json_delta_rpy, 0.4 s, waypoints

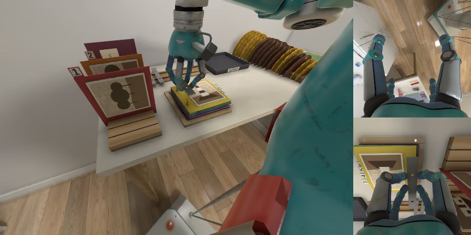R 334 -290 72, 1 0 -100, 92 38 1, 29, tips 0 -21 122, 22 0 122, 0 22 123, -20 0 122. L 344 467 347, 0 1 -100, 0 -100 -1, 126, tips 0 73 123, 73 0 123, 0 -73 123, -73 0 123. Base. Head -45 46. Camera 133 -57 247, 49 -49 -72, -71 -71 0

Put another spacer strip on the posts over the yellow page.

{"right": {"position": {"x": -11.0, "y": 6.9, "z": -14.0}, "rotation": {"roll": -0.2, "pitch": 0.3, "yaw": 0.0}, "grip": 0.11, "thumb": {"thumb_x": 0.0, "thumb_y": 2.0, "thumb_z": -0.7}, "index": {"index_x": -4.3, "index_y": 0.0, "index_z": -1.4}, "middle": {"middle_x": 0.0, "middle_y": -4.3, "middle_z": -1.3}, "ring": {"ring_x": 4.5, "ring_y": 0.0, "ring_z": -1.8}}, "left": {"position": {"x": 0.0, "y": 0.0, "z": 0.1}}, "base": {"forward": -0.1, "left": -0.1, "turn_left": 0.0}, "head": {"pan": 0.1, "tilt": 0.0}}
